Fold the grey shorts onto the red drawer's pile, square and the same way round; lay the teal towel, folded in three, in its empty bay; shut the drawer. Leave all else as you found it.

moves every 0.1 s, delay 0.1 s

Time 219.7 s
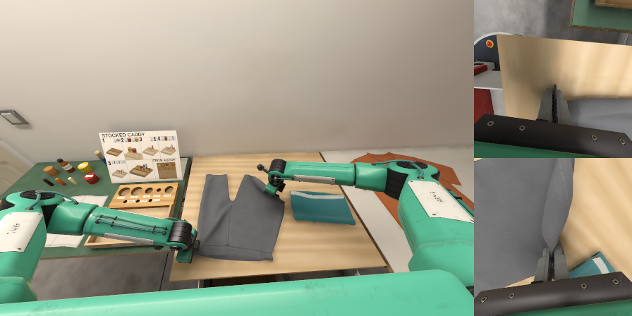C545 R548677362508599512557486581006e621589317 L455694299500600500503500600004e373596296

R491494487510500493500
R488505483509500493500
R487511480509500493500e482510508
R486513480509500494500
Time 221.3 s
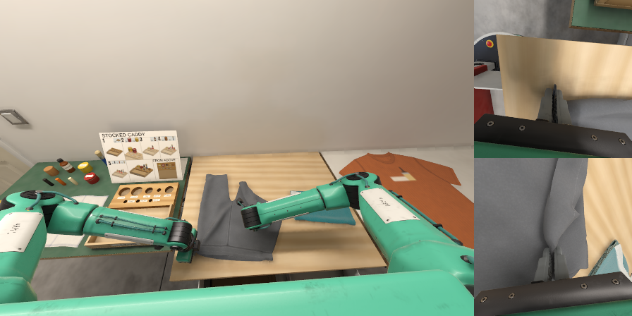C545 R533692342530585544549447569006e600606321 L455694299500600500503500600004e373596296

R500499499
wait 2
R503490502494500504500
R505481505488500508500
R507477508486500510500
R507478507486500510500
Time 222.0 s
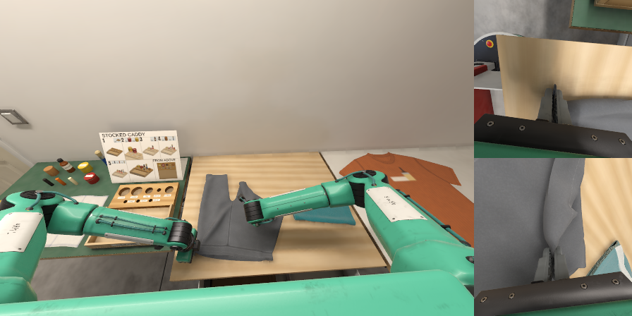C545 R534688343526590536551456573006e605602321 L455694299501600500503500600004e373596296

R506479508486500510500
R506481508486500510500
R506482508486500510500
R507482508486500510500
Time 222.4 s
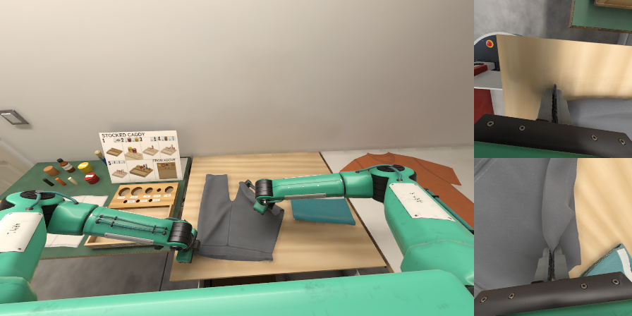C545 R537680346512598517556479580006e615594319 L455694299500600500503500600004e373596296

R507482509486500510500
R507482510485500510500
R507483509485500510500
R507484509486500510500
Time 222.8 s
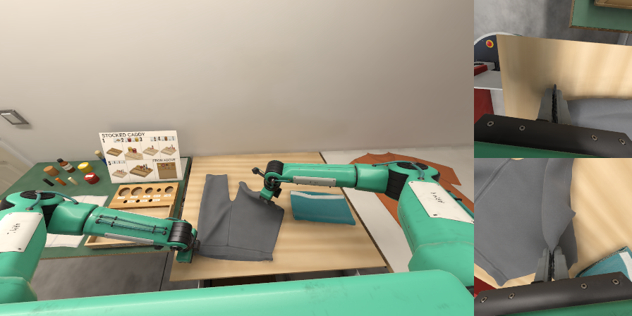C545 R539672350498600496557504582006e621589317 L455694299500600500503500600004e373596296

R507486509486500510500e504495499
R507488509486500510500
R507489509486500511500
R506491507486500511500
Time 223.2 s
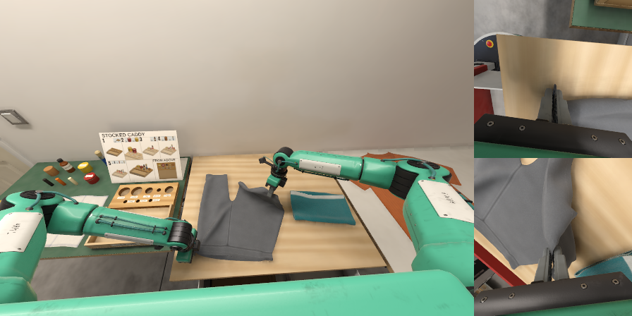C545 R542667355484596476555529578006e624587316 L455694299500600500503500600004e373596296

R506492507485500510500
R506492507485500509500
R506492508486500510500
R505493507486500510500
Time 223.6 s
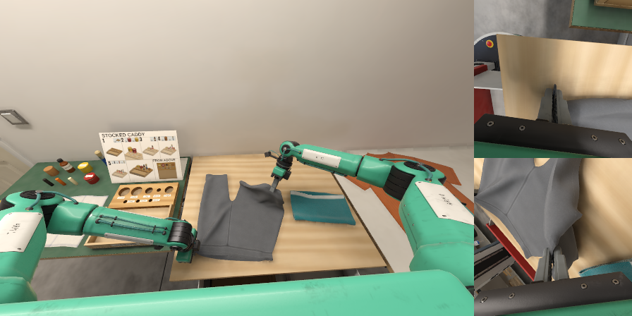C545 R545663359470585457549553570006e622590316 L455694299500600500503500600004e373596296

R506494507486500510500
R505494507487500509500
R503496504492500506500
R501498500
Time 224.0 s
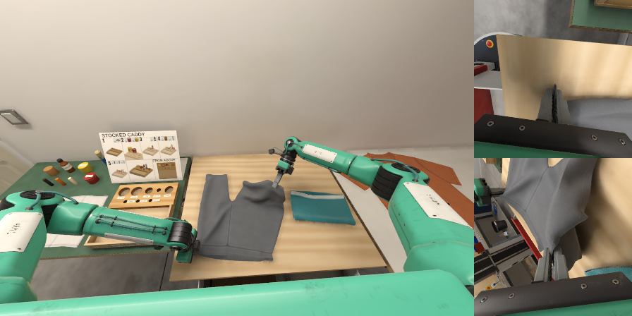C545 R548661362459569441540572557006e616593318 L455694299500600500503500600004e373596296

hold
hold
hold
hold
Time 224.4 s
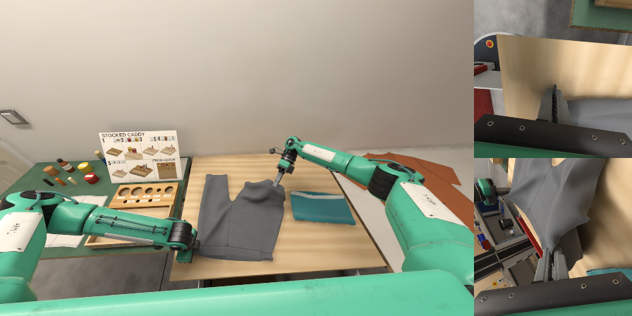C545 R548661362458567439538574555006e615594319 L455694299500600500503500600004e373596296

hold
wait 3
R500498499500508500500
R500497499500515499500
R501497498501518499500
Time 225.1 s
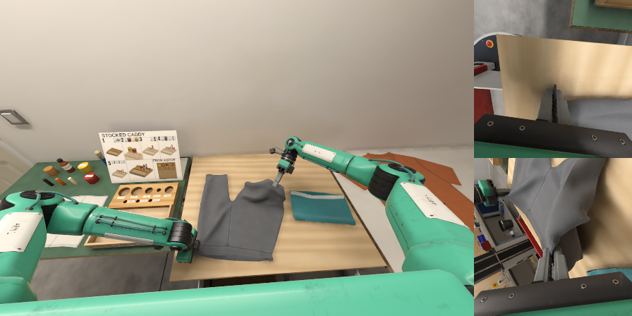C545 R548661362455567441541574554006e617594318 L455694299500600500503500600004e373596295

R501497498501517499500
R500497499501518499500
R499497499500518499500
R499497499500518499500
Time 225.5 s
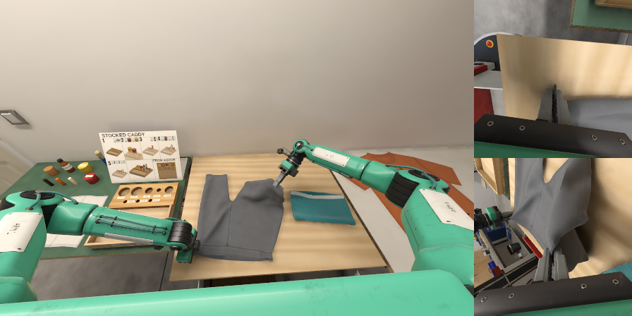C545 R548660362443569455554572543006e626593311 L455694299500600500503500600004e372596296

R500497499501517499500
R500497499501517499500
R500497499501518499500
R499497499501518499500
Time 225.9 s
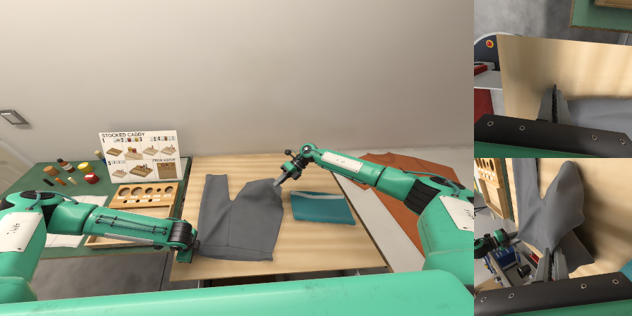C545 R548659362435570471565571528006e633592304 L455694299500600500503500600004e373596296

R499497499501518498500e513492489
R499497499500517498500
R500497500500517497500
R500498499500518497500
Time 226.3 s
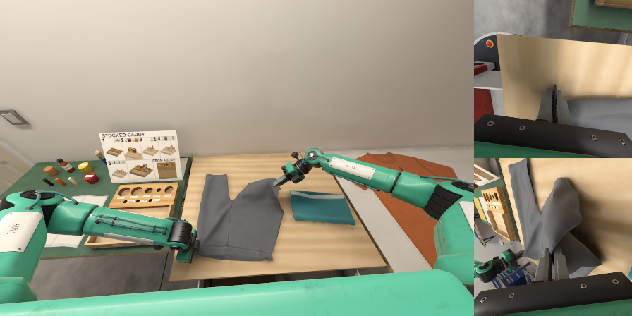C545 R548658363432572489571569511006e640589299 L455694299500600500503500600004e372596296

R500498499500518497500
R500498499500518498500
R500497499500517498500
R500497499500517497500
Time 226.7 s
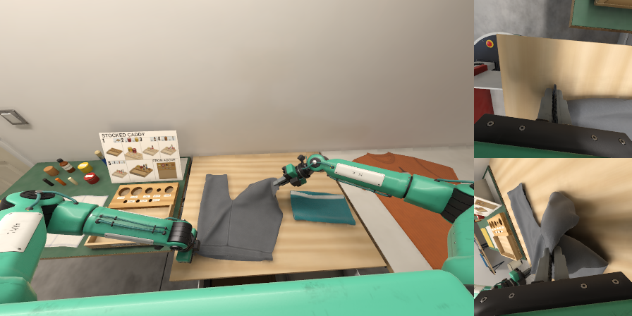C545 R548658363434575507574566492006e644586295 L455694299500600500503500600004e372596296

R500497499500516497500
R500498499500511499500
hold
R499499499500501500500
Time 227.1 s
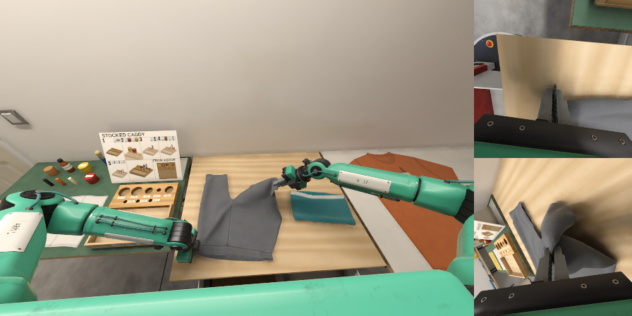C545 R548657363439577520573564476006e646583293 L455694299500600500503500600004e373596296

hold
hold
R500498499
hold
R500498499
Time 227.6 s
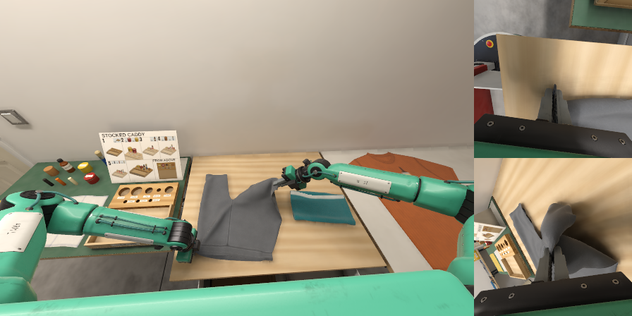C545 R548657363439577520573564475006e646583293 L455694299500600500503500600004e373596296

R499498499
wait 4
R501501503500494496500
R502503507500488493500
R503504510500485491500
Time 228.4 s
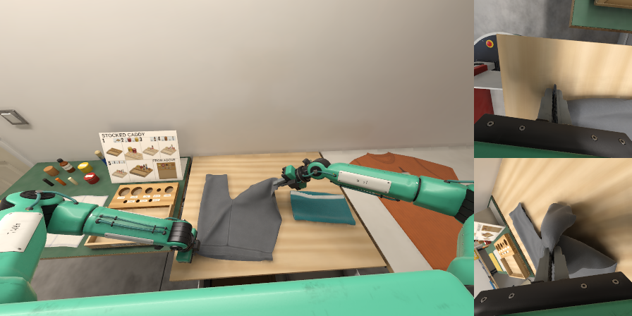C545 R548657363440578519575563478006e645583294 L455694299500600500503500600004e372596296

R503506509500484491500
R504507509500484491500
R505507509500485491504
R505508509500485490500e481497523
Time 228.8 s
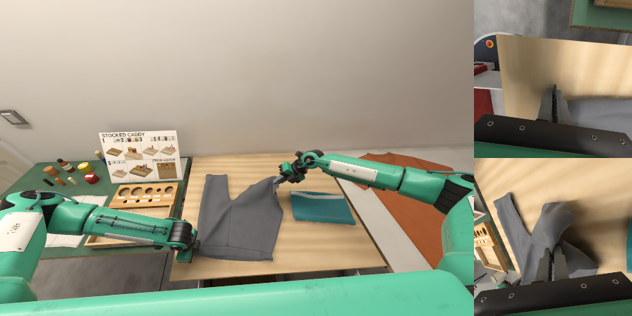C545 R550660367447585505585553496006e640584301 L455694299500600500503500600004e373596296

R505509509500484490500e480497523
R505509509500484491500e480502520
R506510509500485491500e480502519
R506511510502485491500e481502517
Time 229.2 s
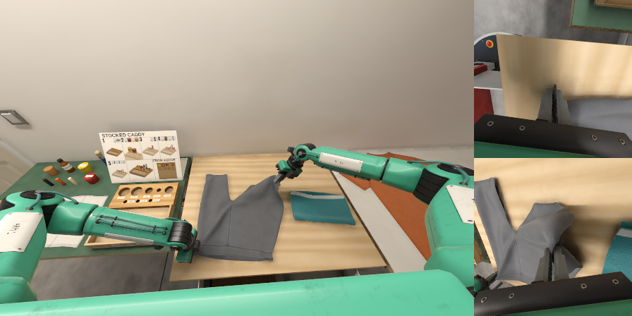C545 R552664372459591494590541516005e633583309 L455694299500600500503500600004e373596296

R506512510504484492500
R507513511505484492500
R507514511505485492500
R507515511504485492500
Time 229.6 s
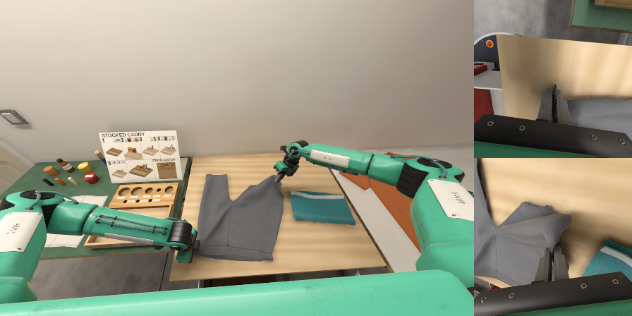C545 R555670376472596490588529538005e626584315 L455694299500600500503500600004e373595296

R507517511504484492500
R508518510505484492500
R508519508505484493500
R508520507505484493500
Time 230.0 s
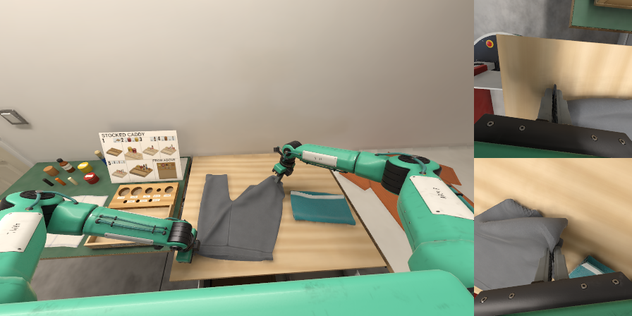C545 R558677381486599491579517558005e619586319 L455694299500600500503500600004e373595296

R509522506506484493500
R509524506507485494500
R509525505506486494515
R505516503504490496500
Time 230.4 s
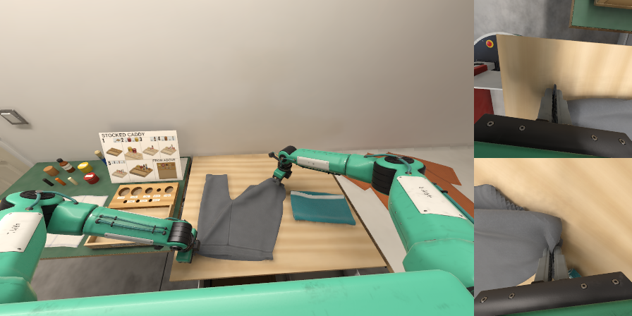C545 R561687384497600497565505576005e615589321 L455694299500600500503500600004e373595296

hold
hold
R501498499501501500512
R502496501
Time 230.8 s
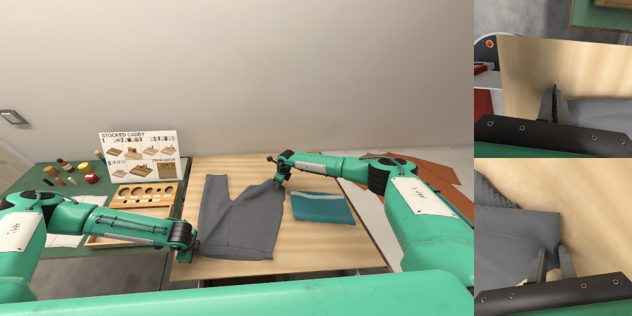C545 R563691385500600500558500582020e613591322 L455694299500600500503500600004e373595296

R503490502500500500510
R502474499
R500462494
R498466487500497500500
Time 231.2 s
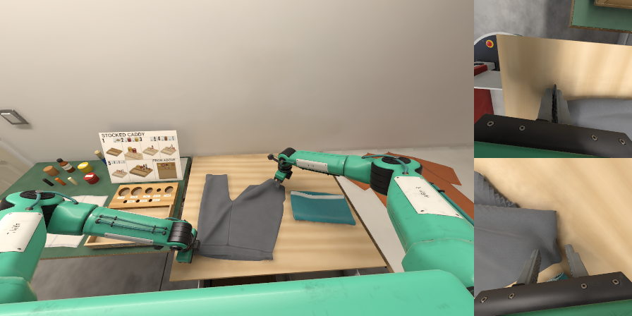C545 R564687386500600500558500581042e615588321 L455694298500600500503500600004e373595295

R497479480500494500500
R495488472500493500500e512489495
R492492465500492500503e513491493
R490492458500492500500
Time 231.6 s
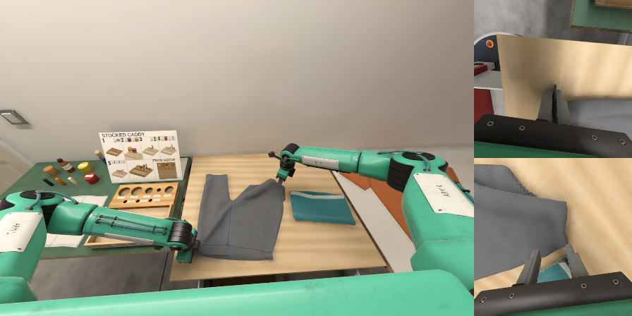C545 R562676379500600501553499585042e622582319 L455694299500600500503500600004e373596296

R489494452499492500500
R487494448499491500500
R487496446499491500500
R486497446500492500500
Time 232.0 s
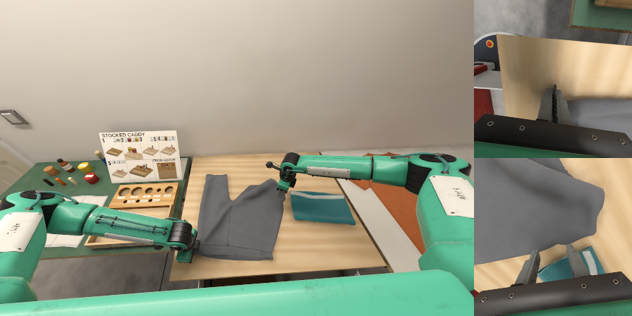C545 R557674360500600501542499591045e628580314 L455694299500600500503500600004e373596296

R486498448500492500500e506501494
R486498451500492500500e503501497
R487499454499492500500
R487502456499492500500
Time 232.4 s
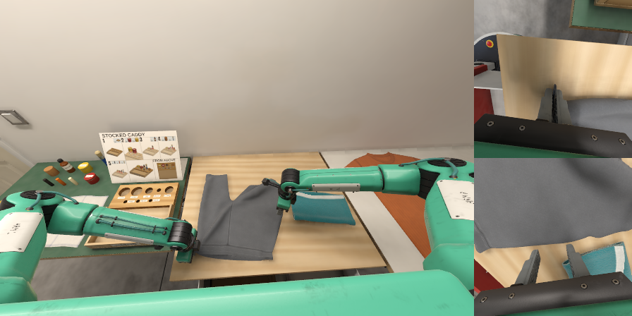C545 R552673338500600501530499595045e632580311 L455694299500600500503500600004e373596296

R487504457499492500500
R486507457500493500500
R486509457500493500500
R486512457500493500500e489516504
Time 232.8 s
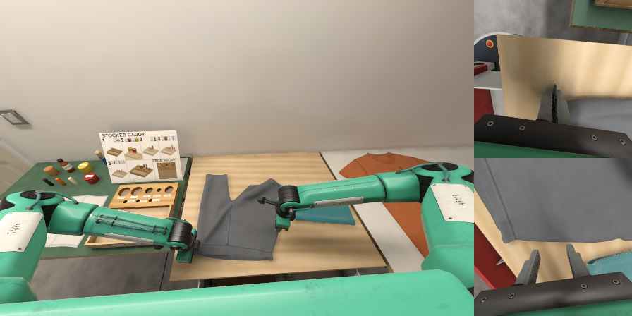C545 R546675320500600500519499598045e631584311 L455694299500600500503500600004e373596296

R485513458500492500500e486518505
R484514459500492500500e484521505
R485514461499493500500e484522503
R491509475500496500500e489514502
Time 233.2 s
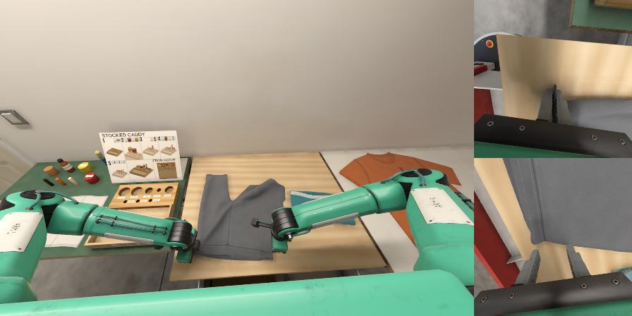C545 R540681303500600501508499600045e626593312 L455694299500600500503500600004e373596296

R497503490
hold
hold
hold
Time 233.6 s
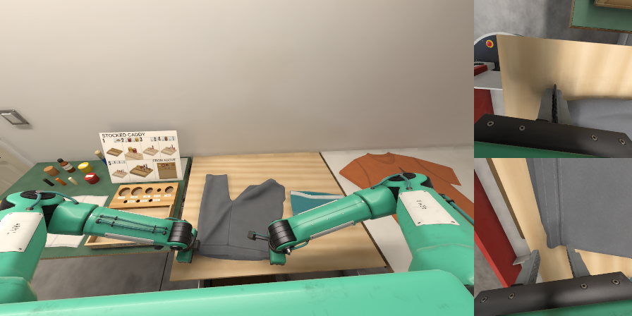C545 R538683297500600501505499600045e623597313 L455694299500600500503500600004e373596296

hold
R500500500
R500501500
hold
hold
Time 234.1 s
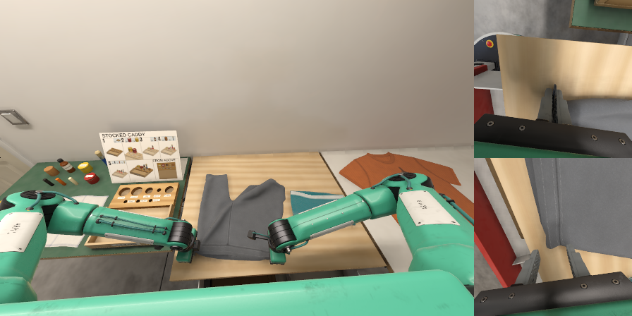C545 R538684297500600500505500600045e623596313 L455694299500600500503500600004e373596296

hold
R500509500500499500500
R499519502
R499525503500499500500
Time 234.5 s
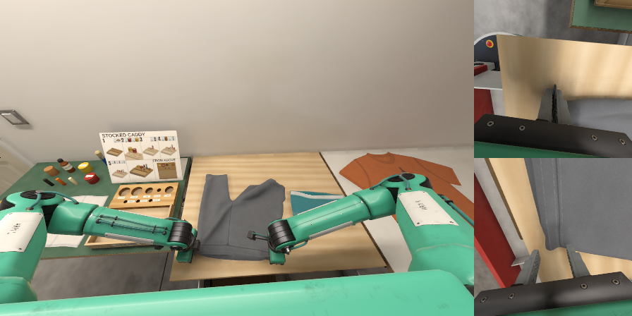C545 R538686297500600500504500600045e622597312 L455694299500600500503500600004e373596296

R499524502
R499519501
R500513499
R500507499
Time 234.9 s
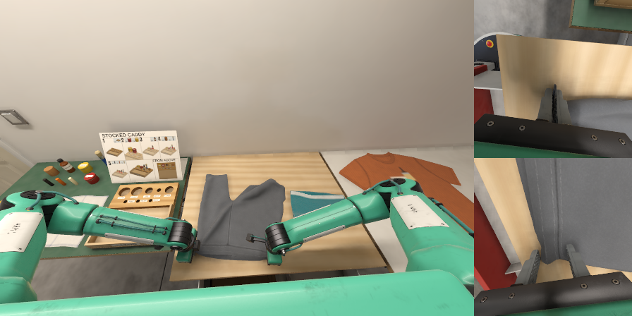C545 R537696298500600500503500600045e620602311 L455694299500600500503500600004e373596296

R500503499
hold
R500501500500500500493
R500501501
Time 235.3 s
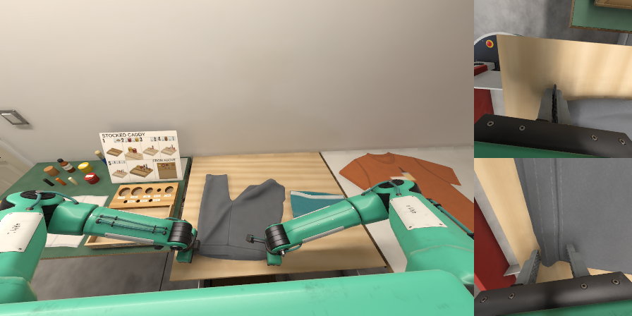C545 R537697298500600501503499600045e620603311 L455694299500600500503500600004e373596296

R501501502
R501501502500500500494
R501501503
R501501503499500500494
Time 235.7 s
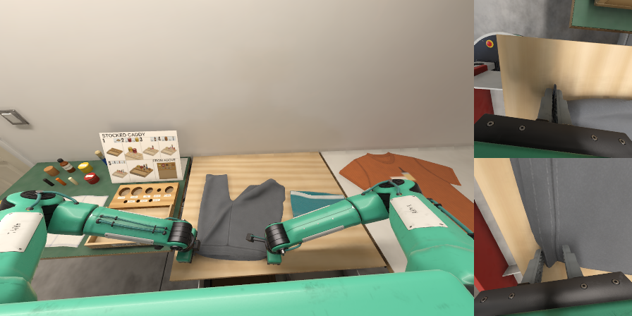C545 R537697299500600501503499600032e620603311 L455694299500600500503500600004e373596296

R501501504
R501501504500500500494
R501501504
R501501503500500500494
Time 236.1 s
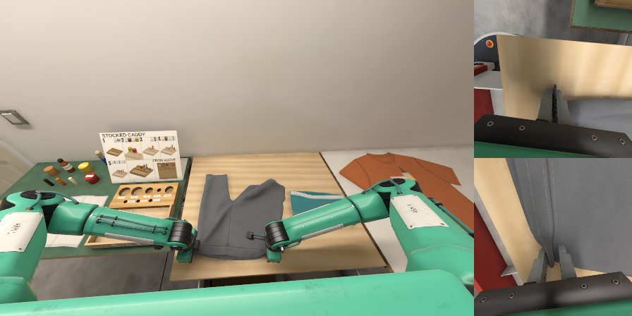C545 R537697301500600500503500600020e620602312 L455694299500600500503500600004e373596296

R501501504e497497504
R500501504500500500495
R500500505
R501501502500500500497
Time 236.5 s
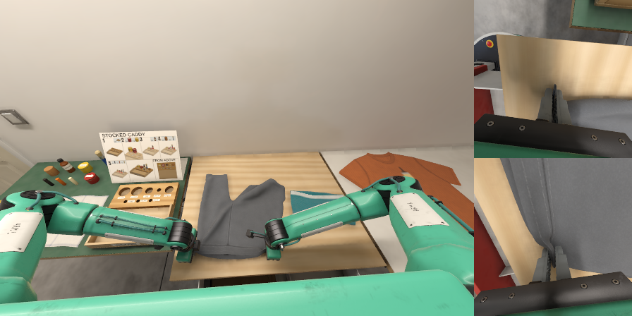C545 R537697303500600500503500600009e620601313 L455694299500600500503500600004e373596296

hold
R502501499500500499497
hold
hold
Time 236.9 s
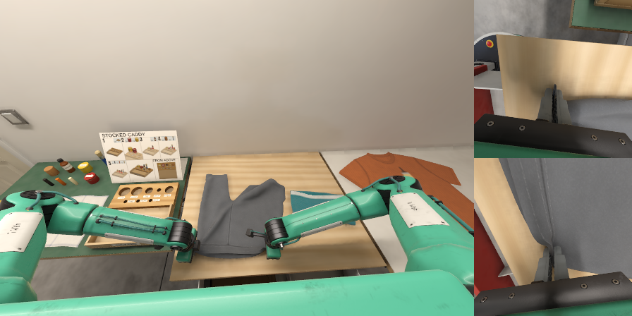C545 R537696303500600500503500600006e620600313 L455694299500600500503500600004e373596296

R502501499500500500504
R502499500 L500498500
R501487507 L500492507500499500500
R501475515500499500500 L500485516
R500469521500498500500 L500477521500498500500
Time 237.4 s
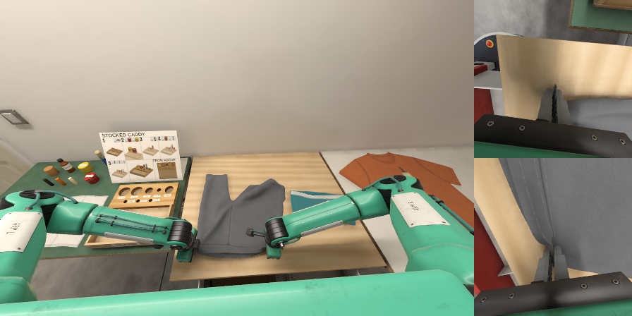C545 R537695304500600500503500600006e620599313 L455693300500600500503500600004e373595296

R500469522 L500472523
R500469523500499500500e503475509 L500469523
R501468523500499500500 L500468524500499500500
R501467524 L500467525500498500500
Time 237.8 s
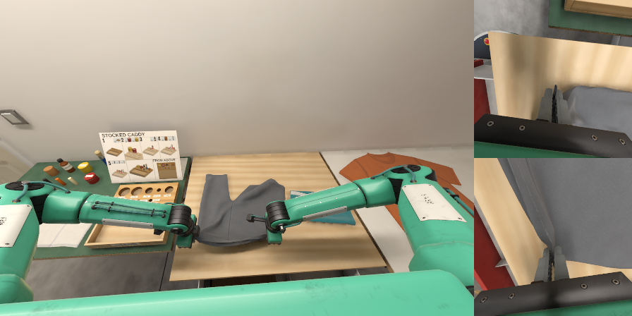C545 R537682314500600500501500600006e622590316 L455682310500600500501500600004e371587299

R500466526500498499500 L501466526e501476509
R500465527 L501465527500499501500
R501464528500499500500 L501464528
R501463529 L500463528500499500500
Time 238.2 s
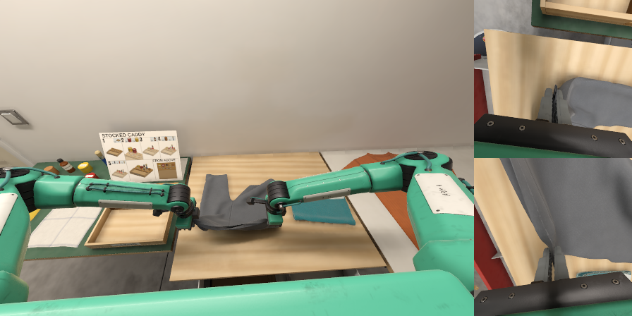C545 R537668325501600500499500600006e623580319 L455668321500600500499500600004e371578302

R502463529500499500500 L501462529
R501462529 L501462530500498500500
R501461530500498500500 L501462531
R501461531e497477505 L502461531
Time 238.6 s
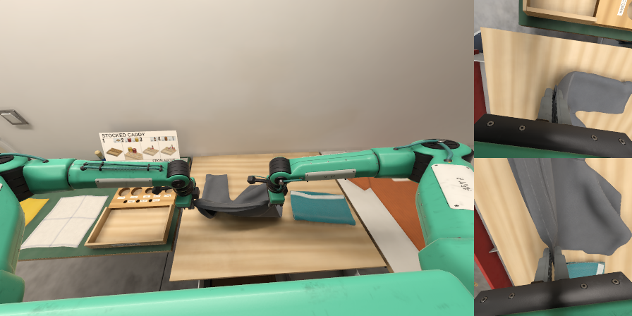C545 R538652337500600500498500600006e625571319 L455653334500600500498500600004e372570304

R502461531e496477505 L502460530e508479509
R501460531 L502460530501499500500e509479509
R502460530 L501459530e508480509
R502459529501499500500e496491504 L502459529500499500500e510482509
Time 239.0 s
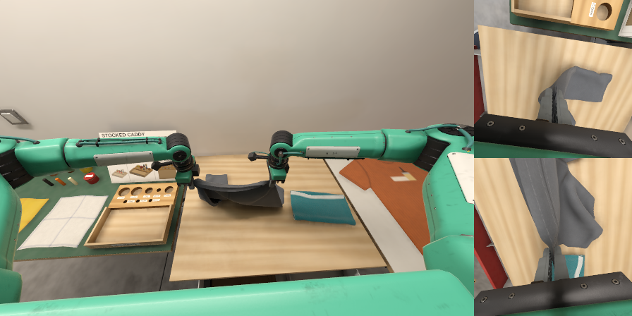C545 R538636351500600500497500600006e624561321 L456637347500600500497500600004e374561307

R502459528e493482505 L502459528e511484508
R502460528e490478506 L502459529e512483509
R502459529 L501459529e513484509
R501459529 L502459529e514483509
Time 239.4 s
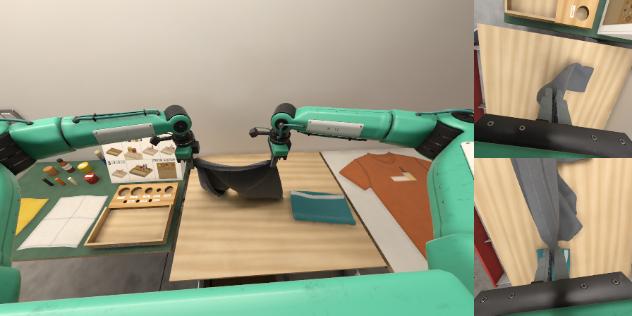C545 R539619363500600500496500600006e622553322 L457620360500600500496500600004e378553310

R502459530 L502460529e518483511
R502461528 L502461528e519484511
R502461526 L503460526e519485510
R502461524 L502461523e518486509
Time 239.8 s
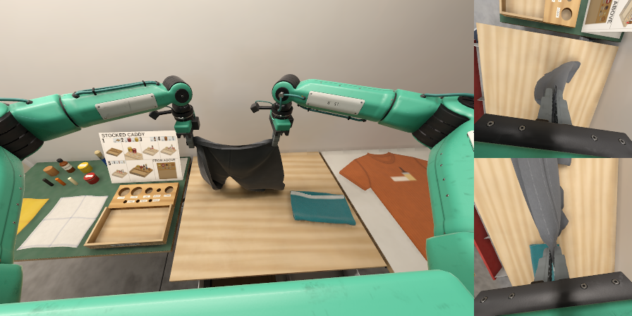C545 R540602376500600500496500600006e618546324 L457603372500600499496501600004e385546314

R501462521 L501461521e518485508
R501462518 L500462518e518483507
R500463515 L500463515
R500463511 L500463511
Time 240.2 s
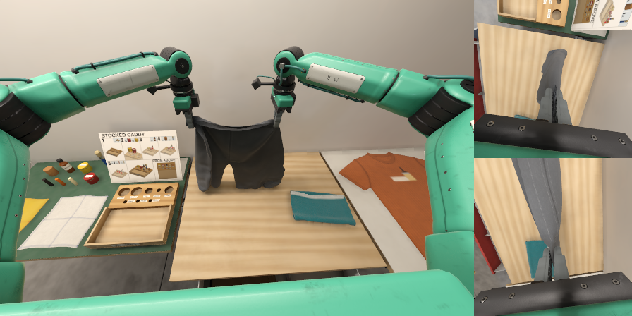C545 R541587386500600500496500600006e612539326 L458587382500600500496500600004e391539317

R499463508 L500464508
R499464506500500499500 L499465506
R499468504 L499468504
R499480501 L500479501
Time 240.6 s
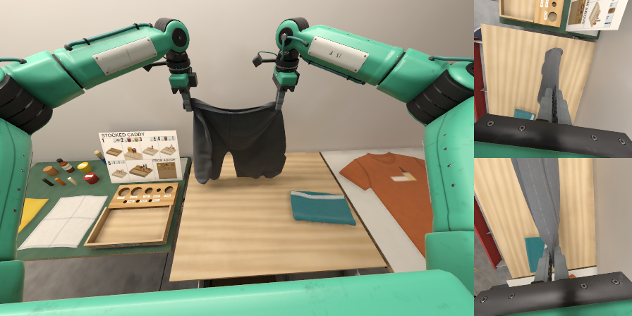C545 R540572390500600500496500600006e607533327 L458572387500600500496500600004e396532318

L500492499
R500499499
hold
hold
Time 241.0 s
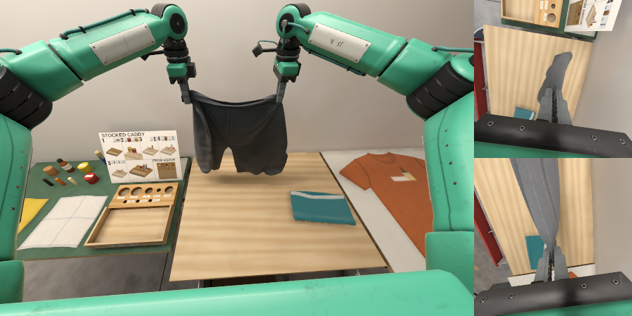C545 R540567391500600500496500600006e605531327 L458567388500600500496500600004e398530318

hold
R500498497
R500498496 L499499498
R500498497
